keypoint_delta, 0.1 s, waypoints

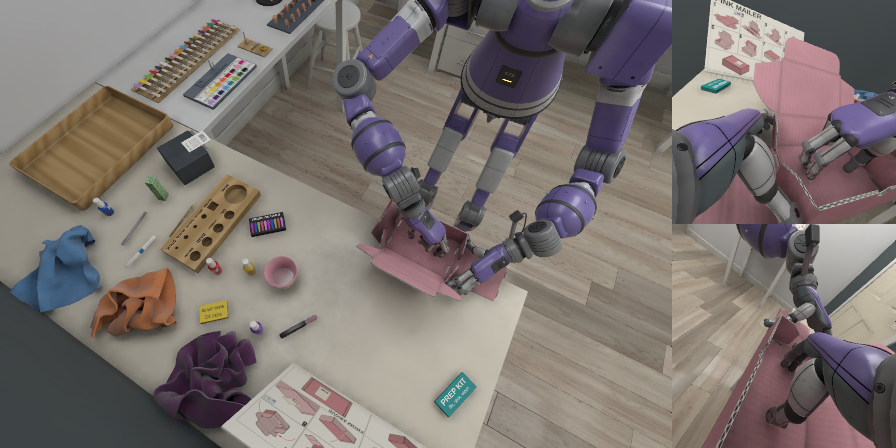R 226 903 433, -3 100 -5, 81 0 -59, 65, tips 15 9 124, 23 88 125, 6 89 125, -10 41 60. L 290 900 377, -66 64 38, 51 2 86, 96, tips 14 35 107, 20 -129 108, 4 -128 110, -13 -128 107. Base. Camera 1700, -2 88 48, 100 2 0

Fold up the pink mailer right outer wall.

R498509502496500505504501500t500497500i500501500m500500500r500499502 L506495506500502496502501505t501496503i502503502m500501500r500504504 B500501500
